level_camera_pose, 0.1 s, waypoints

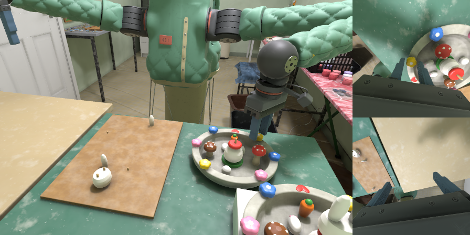R -448 110 561, 0 100 0, -97 0 25, 110. L 236 350 507, 0 100 0, -82 0 -57, 35. Camera 406, 0 51 86, 100 -1 0
R388528390500600500403500525110 L559588377500600500418500443035

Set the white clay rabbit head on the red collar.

R388527390500600500403500525110 L558585376500600500418500443035
